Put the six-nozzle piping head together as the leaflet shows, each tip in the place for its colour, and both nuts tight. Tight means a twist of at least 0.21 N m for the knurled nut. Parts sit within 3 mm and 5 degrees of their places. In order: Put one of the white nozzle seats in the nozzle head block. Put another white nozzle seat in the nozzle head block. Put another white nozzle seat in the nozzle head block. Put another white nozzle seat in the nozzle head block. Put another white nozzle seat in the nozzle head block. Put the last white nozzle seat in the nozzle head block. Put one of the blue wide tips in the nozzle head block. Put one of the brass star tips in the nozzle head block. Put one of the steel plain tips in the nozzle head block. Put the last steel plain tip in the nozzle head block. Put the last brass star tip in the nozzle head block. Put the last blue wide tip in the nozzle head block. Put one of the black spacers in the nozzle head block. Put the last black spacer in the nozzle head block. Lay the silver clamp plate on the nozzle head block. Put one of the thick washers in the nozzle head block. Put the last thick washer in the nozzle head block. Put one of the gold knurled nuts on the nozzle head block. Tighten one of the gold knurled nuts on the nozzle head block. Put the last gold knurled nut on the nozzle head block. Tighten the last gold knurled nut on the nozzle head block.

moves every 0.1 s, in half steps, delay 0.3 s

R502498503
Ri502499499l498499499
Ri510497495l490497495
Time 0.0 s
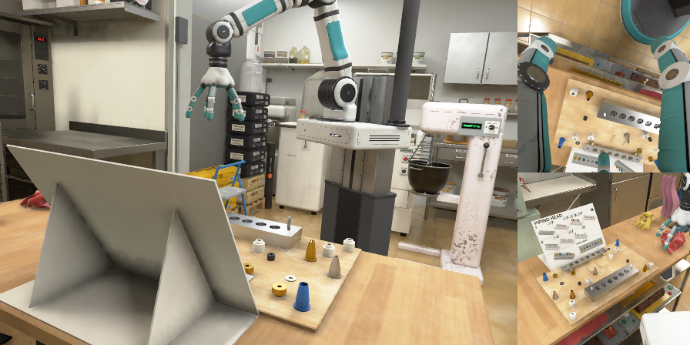C511 R470513546500600500549500413158t500410647i585472647m553573647r447573647l415472647e552404585

Ri519494490l481494490
Ri518494489l482494489
Ri517495487l483495487
Ri509497492l491497492
Ri509497492l491497492
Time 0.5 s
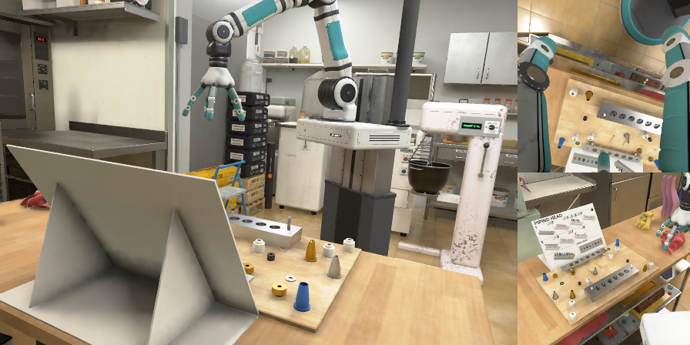C511 R470513546500600500549500413158t500410647i600467640m553573647r447573647l400467640e552404585

hold
Ri504499496l496499496
B503500500
B511500500
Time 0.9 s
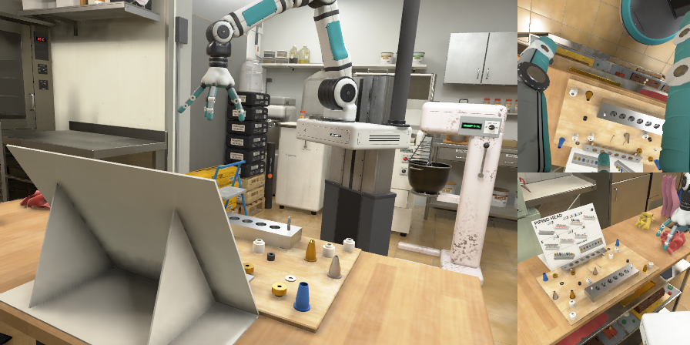C511 R470513546500600500549500413158t500410647i611464631m553573647r447573647l389464631e552404585

B521500500
B531500500
B539501500
B544501500
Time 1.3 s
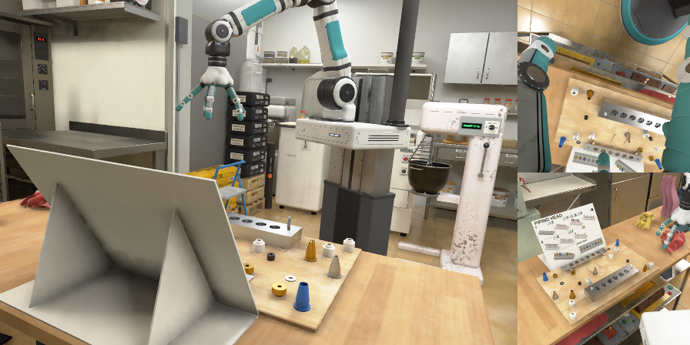C511 R468513545500600500549500413158t500410647i613464629m553573647r447573647l387464629e551404584

R497500500 B545501500
B544500500
B540500500
B535500500
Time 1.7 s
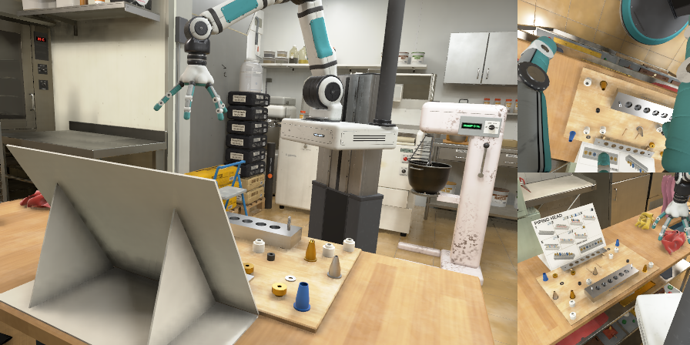C511 R452513536500600500549500413158t500410647i613463629m553573647r447573647l387463629e537404576

B527501499
B516501499
B506500500
hold
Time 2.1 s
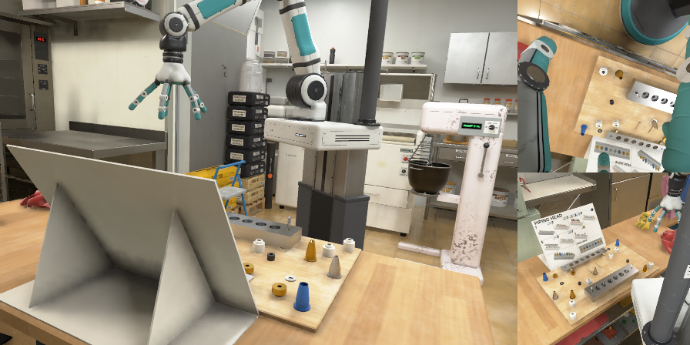C511 R437513527500600500549500413158t500410647i613463629m553573647r447573647l387463629e521404567

hold
hold
hold
hold
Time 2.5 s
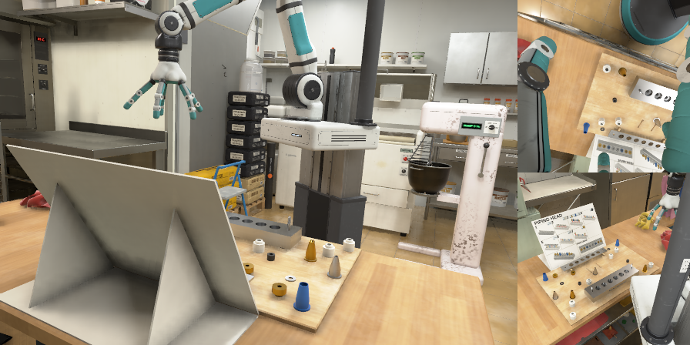C511 R436513527500600500549500413158t500410647i613463629m553573647r447573647l387463629e518404565

hold
hold
R501512502500502500500t500502500m499498500r501498500
R502528499500504500500t500506500m497496500r503496500
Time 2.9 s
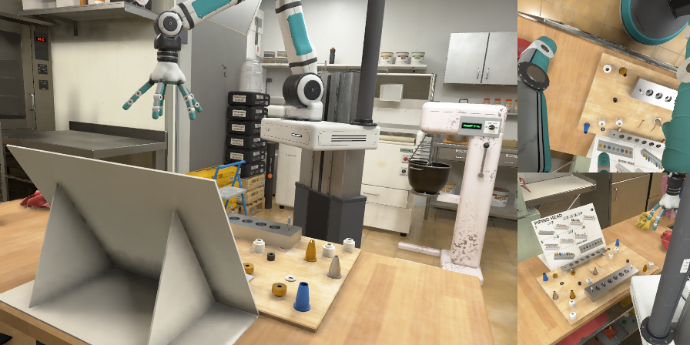C511 R435513526500600500549500413158t500410647i613463629m553573647r447573647l387463629e517404565

R502534496500506500500t500509500m495493500r505493500
R503534498500506500500t500510500m494492500r506492500
R504534499500506500500t500509500m494492500r506492500
R502532499498506501500t500507500m494492500r506492500
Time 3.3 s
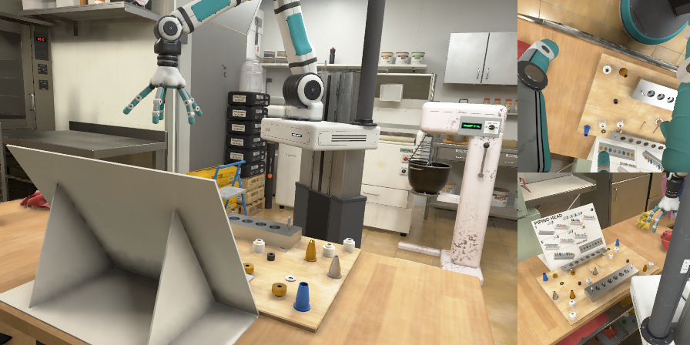C511 R435517526500600500547500412155t500415647i613463629m550569647r450569647l387463629e516405564

R502534499498506501500t500505500m494492500r506492500
R503534498500506500500t500505500m494491500r506491500
R503532498500506500500t500506500m494491500r506491500
R503534498500506500500t500507500m494491500r506491500
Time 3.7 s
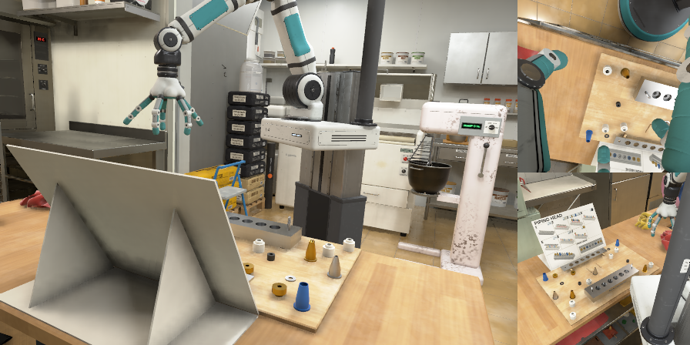C511 R435525525500600500543500410130t500426647i613463629m543559647r457559647l387463629e512406562

R502534499498506501500t500508500m493491500r507491500
R502534499498504501500t500508500m493491500r507491500
R503534498500504500500t500508500m493491500r507491500
R503534498500506500500t500508500m493491500r507491500
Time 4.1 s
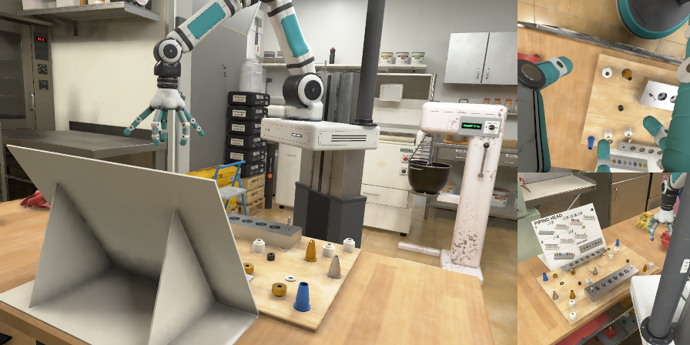C511 R436533524500600500538500408108t500434647i613463629m535548647r465548647l387463629e509408560

R503534498498506501500t500508500m493491500r507491500
R502532499498506501500t500509500m493490500r507490500
R502532499500506500500t500510500m493490500r507490500
R503534498500504500500t500511500m493490500r507490500
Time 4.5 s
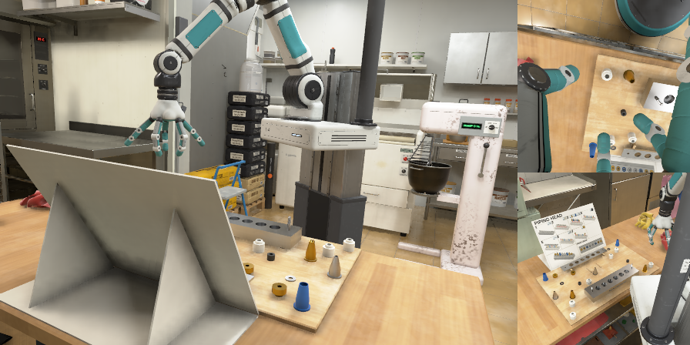C511 R436541523500600500535500406082t500444647i613463629m527537647r473537647l387463629e504410558

R503534498500504500500t500511499m496495499r504495499
R502534499500506500500t500511499m497495499r503495499
R502534499498506501500t500511500
R503534498498506501500m500499500r500499500
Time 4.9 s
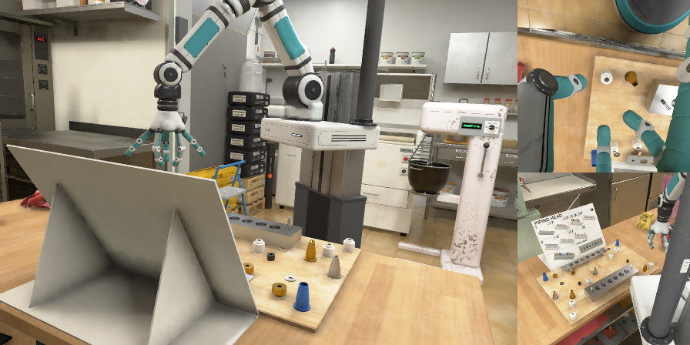C511 R436549522500600500531500405055t500457647i613463629m519526647r481526647l387463629e500413555

R503532498500506500500t500506498i498501502m495494498r505494498l502501502
R502532499500506500500t500501500i500500501m499500500r501500500l500500501
R502534499t500501500
R503534498500504500500t500509496i497501503m496495497r504495497l503501503
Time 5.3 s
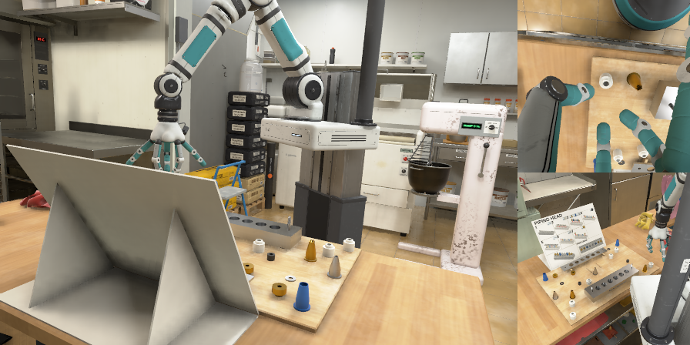C511 R437557521500600500527500404042t500469647i613463629m517523646r483523646l387463629e496417553

R503534498500506500500t500500501i499500500m501501501r499501501l501500500
R503534498498506501500t500500501m500499500r500499500
R502534499498506501500t500505498i500499500m497496498r503496498l500499500
R502534499500506500500t500500501i504499496m502502501r498502501l496499496
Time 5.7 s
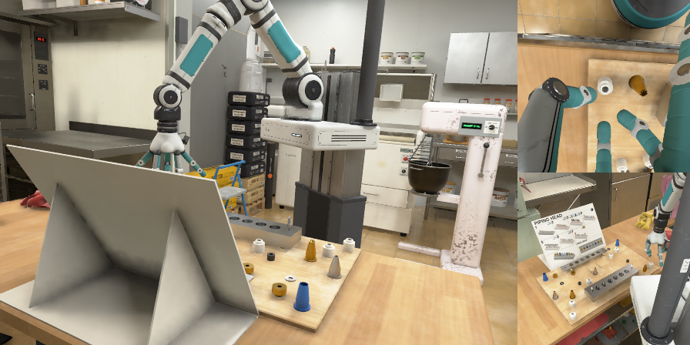C511 R437565520501600500523500403032t500475644i611464631m514519645r486519645l389464631e492421550

R502532499500504500500i504499496l496499496
R502528499500504503500t500496502m503504502r497504502
R503516500i502499498l498499498
hold
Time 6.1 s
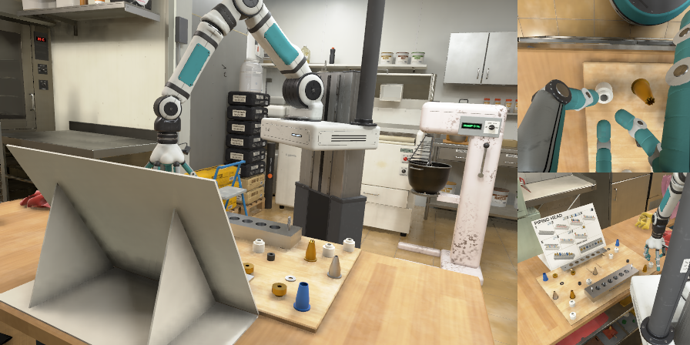C511 R437573519501600500519500402032t500475646i610464632m514519645r486519645l390464632e488425547

hold
Ri504499496l496499496
hold
hold
R501496504
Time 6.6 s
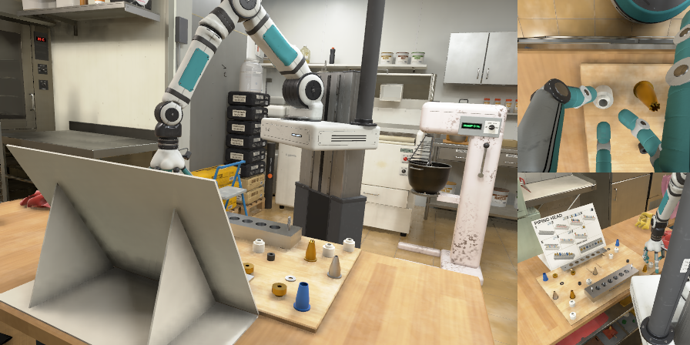C511 R437576518499600500517500401038t500473647i610464632m516522646r484522646l390464632e486427546

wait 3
R501508502
R501520502499500498500
R501524502
R501522502t500502500i503499497m499499500r501499500l497499497
